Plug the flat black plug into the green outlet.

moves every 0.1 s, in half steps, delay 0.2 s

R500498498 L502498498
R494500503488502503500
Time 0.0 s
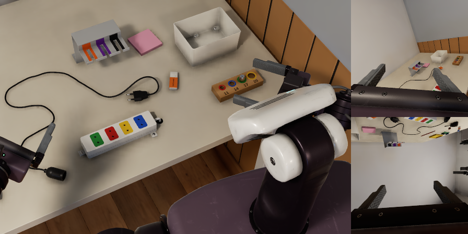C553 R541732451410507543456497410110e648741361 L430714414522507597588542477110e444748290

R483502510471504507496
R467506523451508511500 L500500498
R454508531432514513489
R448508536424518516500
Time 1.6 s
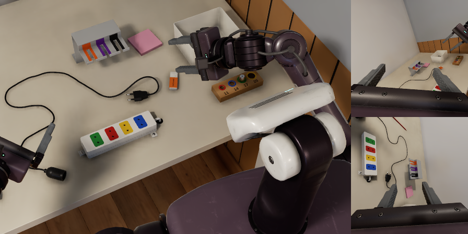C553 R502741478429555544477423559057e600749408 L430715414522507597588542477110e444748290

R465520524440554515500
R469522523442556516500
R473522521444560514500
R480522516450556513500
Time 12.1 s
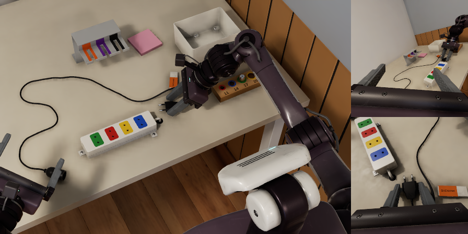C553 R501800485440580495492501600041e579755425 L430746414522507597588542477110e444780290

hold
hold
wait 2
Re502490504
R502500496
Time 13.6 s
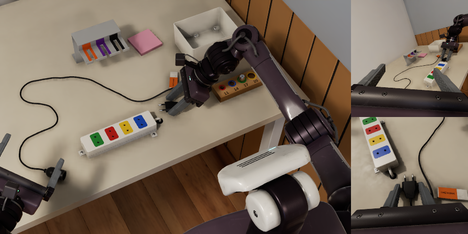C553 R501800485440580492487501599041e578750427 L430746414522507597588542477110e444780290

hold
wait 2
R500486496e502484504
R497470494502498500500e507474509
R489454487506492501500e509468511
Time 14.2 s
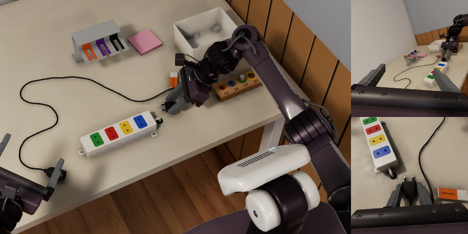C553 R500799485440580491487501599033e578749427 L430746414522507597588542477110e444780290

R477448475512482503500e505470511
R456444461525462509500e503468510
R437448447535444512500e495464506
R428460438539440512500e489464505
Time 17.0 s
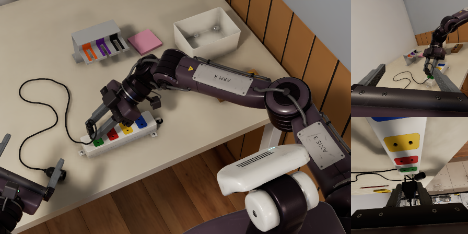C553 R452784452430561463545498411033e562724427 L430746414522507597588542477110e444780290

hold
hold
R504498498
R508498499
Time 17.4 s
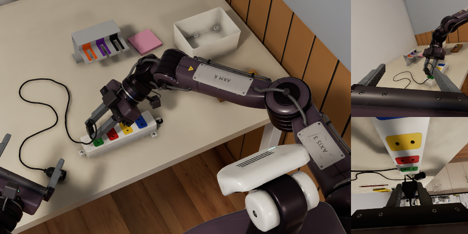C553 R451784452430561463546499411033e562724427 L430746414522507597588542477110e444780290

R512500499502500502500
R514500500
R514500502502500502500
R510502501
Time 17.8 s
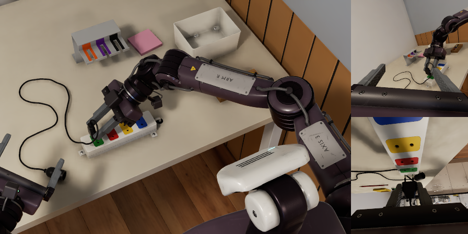C553 R453784453429561464546500411033e564724427 L430746414522507597588542477110e444780290

R508504501502500500500
R506506499
R504506498
R502506498
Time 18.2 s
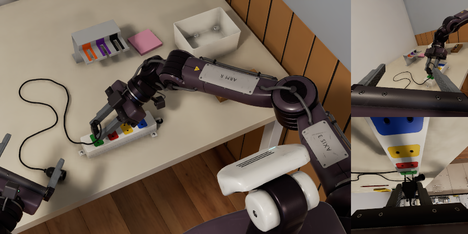C553 R454785453429561464546501411033e566724428 L430746414522507597588542477110e444780290

R502504498
R502504498
R502504498
hold
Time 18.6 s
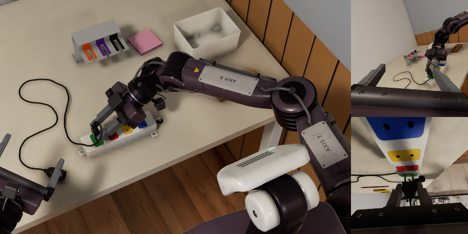C553 R454787453429561464546501411033e566725428 L430746414522507597588542477110e444780290

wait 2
R502506498
R502510498
R504512498500500500500
R502516498
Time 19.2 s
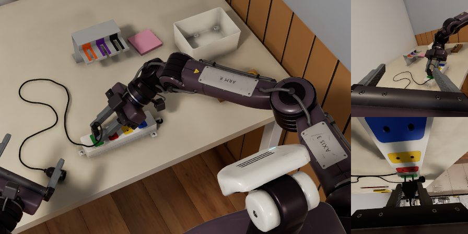C553 R454787453429560464546501411033e566726428 L430746414522507597588542477110e444780290

R502516498
R502514498
R502518498
R502520498498502498500
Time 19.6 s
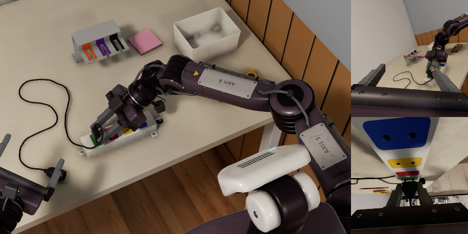C553 R454789453429560464546501411033e565727428 L430746414522507597588542477110e444780290

R502524498
R502528498
R502530498
R504526498
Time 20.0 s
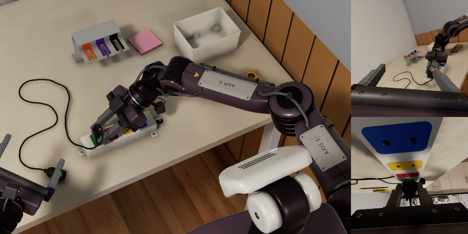C553 R454790453428558463546501411033e565728428 L430746414522507597588542477110e444780290

hold
hold
R504516498
R504506498
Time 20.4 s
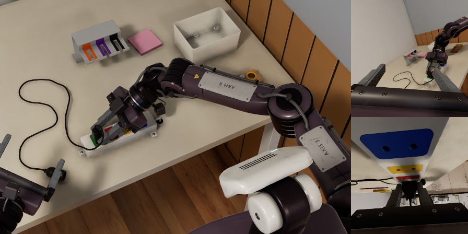C553 R454791453427558463546501411033e564729427 L430746414522507597588542477110e444780290

R502500498
R502496498
R502494498500500496500
hold
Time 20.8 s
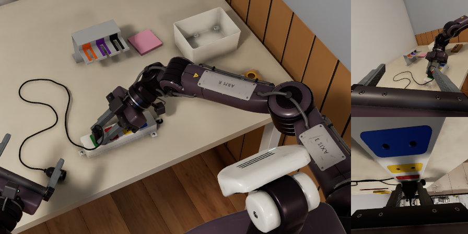C553 R454791453429560463546500411033e565728428 L430746414522507597588542477110e444780290

hold
R502496498500500502513
R502498498
hold
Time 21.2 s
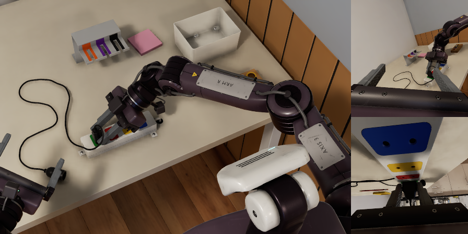C553 R454791453430561463546500411033e564727428 L430746414522507597588542477110e444780290

R504496498
R508496499
R514492504
R521482506
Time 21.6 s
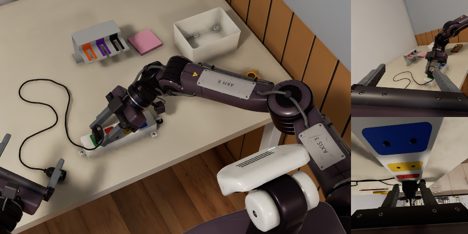C553 R454790453429560463546500411046e565728428 L430746414522507597588542477110e444780290

R531470511
R544456519
R552444524
R550432524
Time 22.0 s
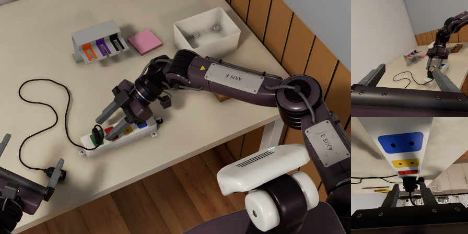C553 R459786456429560463546500411046e569725429 L430746414522507597588542477110e444780290

R544428519
R531436511
R517448506
R508472501
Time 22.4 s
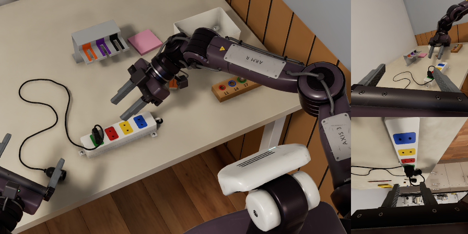C553 R469771461429560464546500411046e578717431 L430746414522507597588542477110e444780290

R504490500
hold
R504498498500500500500
hold
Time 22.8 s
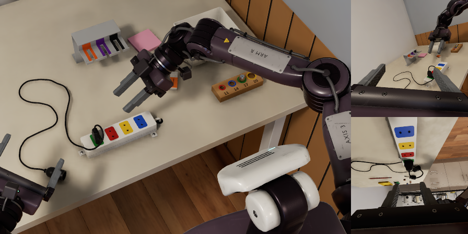C553 R471766462429560463546500411046e580713430 L430746414522507597588542477110e444780290

hold
hold
hold
hold
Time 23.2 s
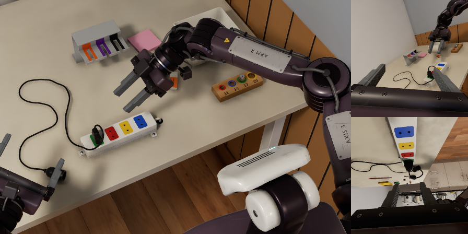C553 R471766461429560463546500411046e580713430 L430746414522507597588542477110e444780290

hold
hold
hold
hold
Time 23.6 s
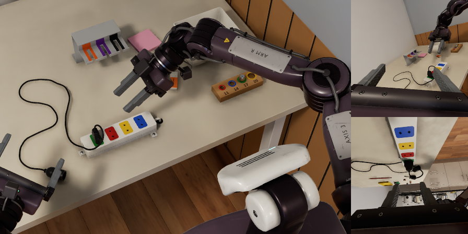C553 R471766462429560463546500411046e580713430 L430746414522507597588542477110e444780290

done
